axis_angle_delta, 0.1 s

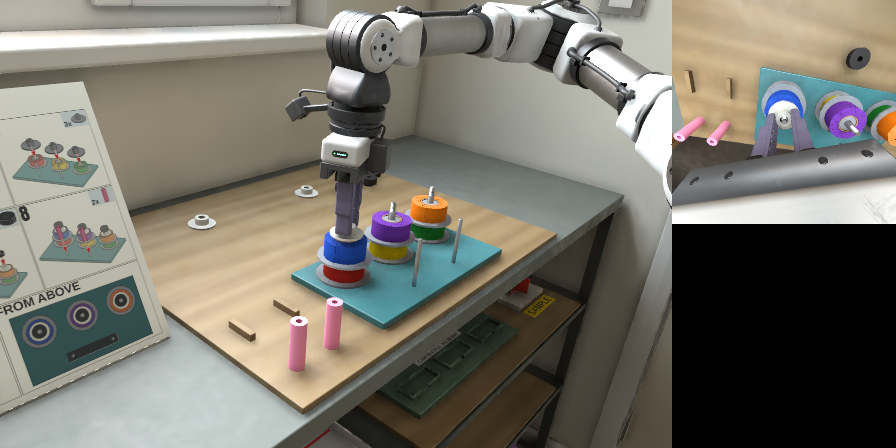R 612 149 101, 0 0 -100, 40 -91 0, 20. Base. Camera 185 676 404, 59 -70 -41, -74 -67 7

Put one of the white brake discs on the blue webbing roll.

position: 0.0 0.0 -0.4; gripper: 1.2
base: 0.0 0.0 0.0
